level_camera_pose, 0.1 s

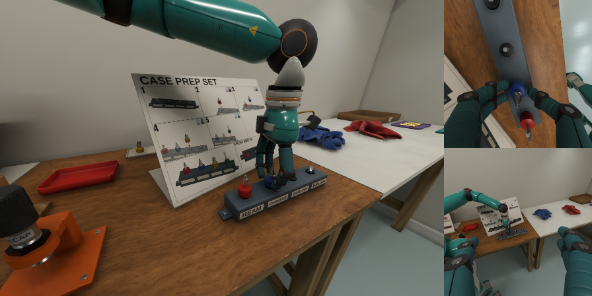R 298 -191 -126, -19 35 92, 98 4 19, 126, tips 0 -75 146, 12 74 147, -12 74 147. L 106 180 271, 0 100 0, 14 0 -99, 30, tips 0 24 145, 12 -23 147, -12 -23 147. Head 41 22. Camera 238, 0 38 92, 100 0 0
R575452218481535592598504519126t500500500i500500500m500500500 L526545318500600500514500401030t500500500i500500500m500500500 E500500

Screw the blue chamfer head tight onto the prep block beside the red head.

L527545318500600500557500418030
